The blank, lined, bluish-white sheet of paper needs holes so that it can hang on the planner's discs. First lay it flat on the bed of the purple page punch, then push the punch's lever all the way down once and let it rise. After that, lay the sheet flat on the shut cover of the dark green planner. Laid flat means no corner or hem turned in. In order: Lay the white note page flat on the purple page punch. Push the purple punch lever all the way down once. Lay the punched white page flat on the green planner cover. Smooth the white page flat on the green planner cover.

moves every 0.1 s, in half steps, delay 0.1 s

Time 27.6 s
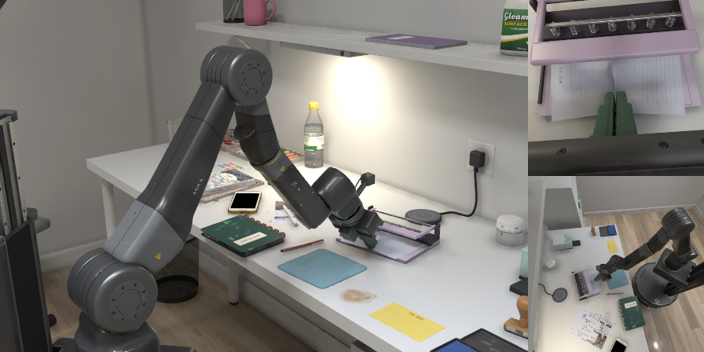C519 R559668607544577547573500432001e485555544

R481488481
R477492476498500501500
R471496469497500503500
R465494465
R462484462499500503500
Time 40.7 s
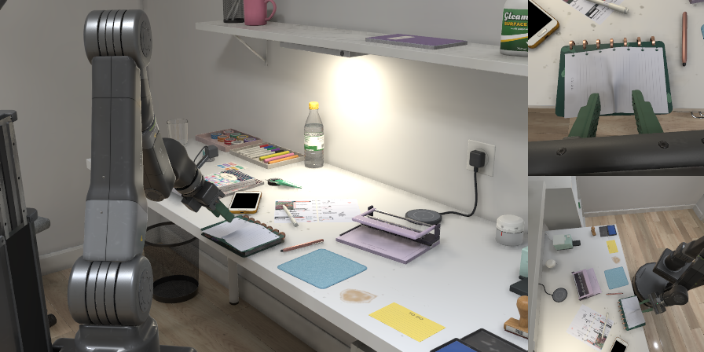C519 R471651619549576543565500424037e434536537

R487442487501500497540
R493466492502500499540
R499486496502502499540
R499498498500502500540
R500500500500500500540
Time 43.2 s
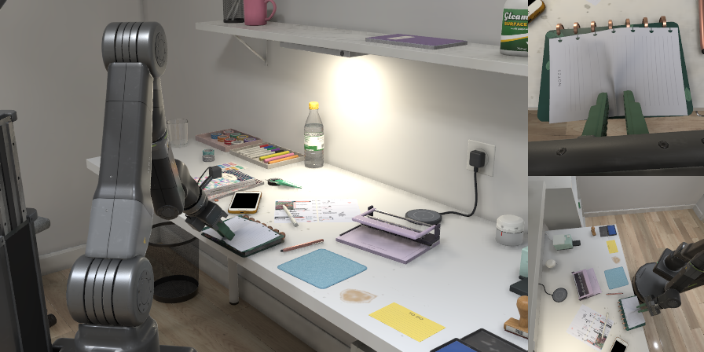C519 R473667621549577541564500423017e439544552

hold
R501500497500500500500
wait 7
R501498497500500500514
hold
hold
R500500500
hold
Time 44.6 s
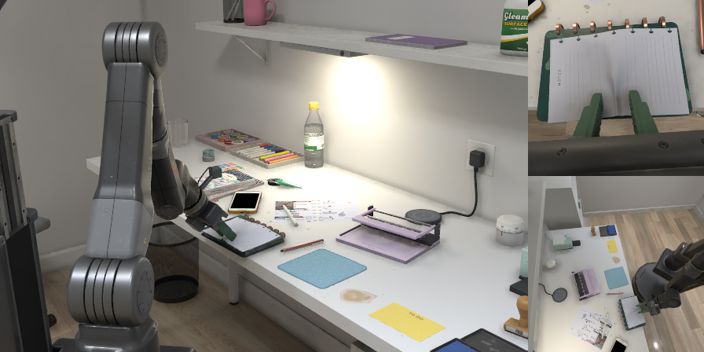C519 R473667621549577541564500423031e439544552

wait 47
R501498497500500500517
hold
hold
hold
hold
hold
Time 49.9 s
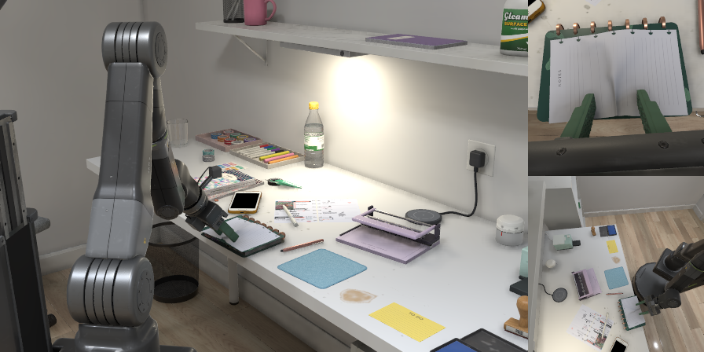C519 R473667621549577541564500423048e439544552

hold
R499500498
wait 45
R502504499
R502506499
R499508498
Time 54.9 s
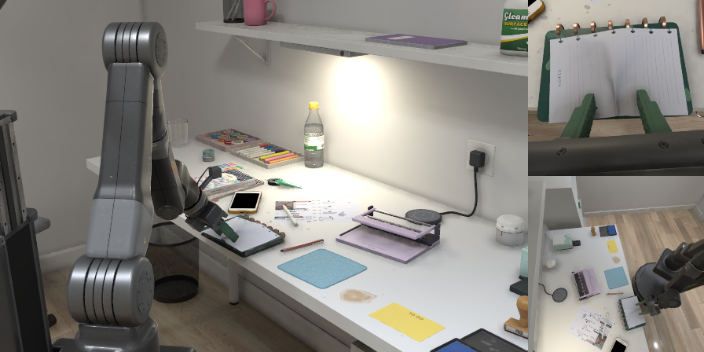C519 R473667621549576541564500423048e439544552

R499508498499500503514
hold
R501506497498500501500
hold
R501504497
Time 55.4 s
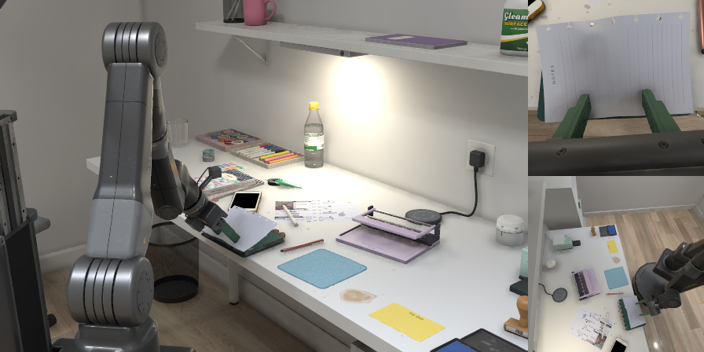C519 R473667621550576541564500423060e439544552

R501502497
R500502500
hold
hold
hold
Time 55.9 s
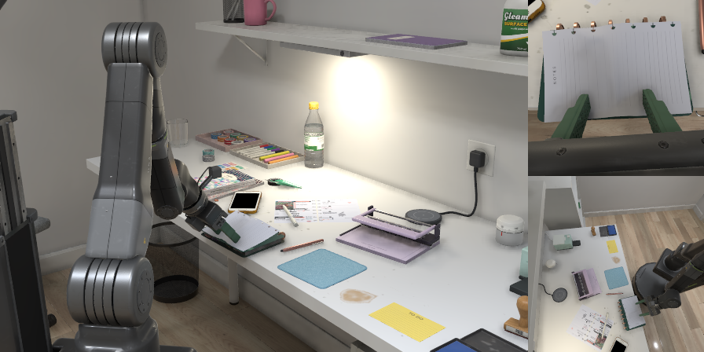C519 R473667621549577541564500423061e439544552

hold
R501486497
R499466496
R496440493502500499500
R491420490501500497540
R485406486503500497540
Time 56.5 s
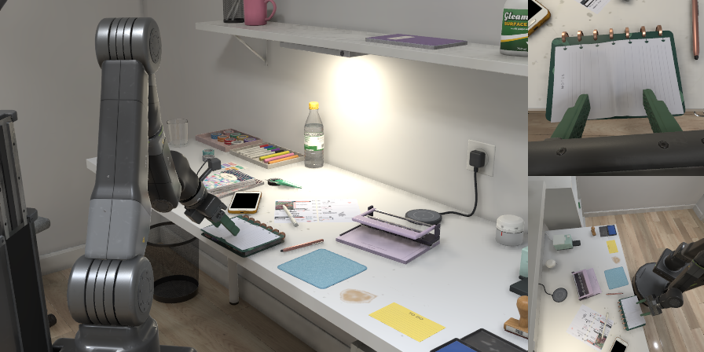C519 R472660621549577541564500423062e437540546

R482406483503500497540
R484422484501500497540
R488446489501500497526
R494472494
hold
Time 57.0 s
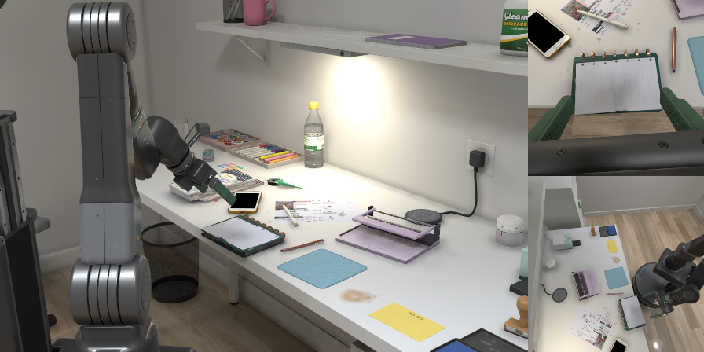C519 R468638618551575543564500424104e431533526

hold
hold
hold
hold
hold
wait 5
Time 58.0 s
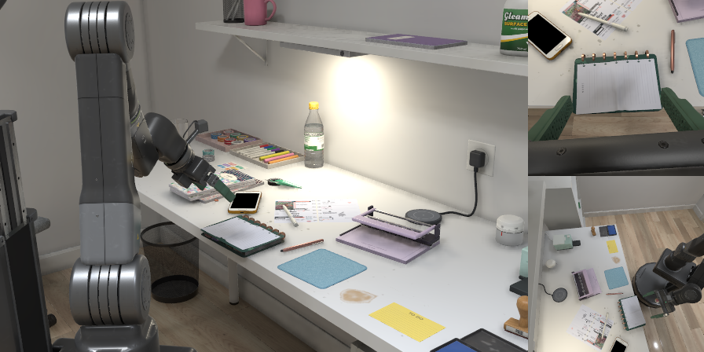C519 R468637617551574543564500423104e431533525

hold
hold
hold
hold
hold
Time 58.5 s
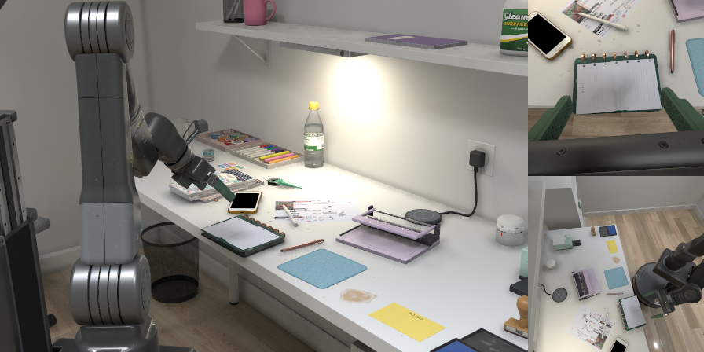C519 R468637617551574543564500423104e431533525

hold
hold
hold
hold
hold
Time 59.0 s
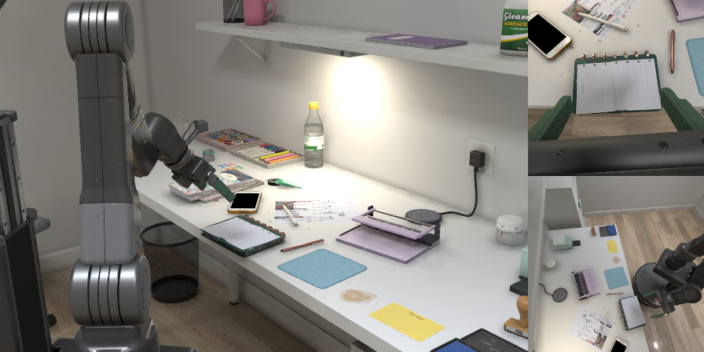C519 R468637617551574543564500423104e431533525

done
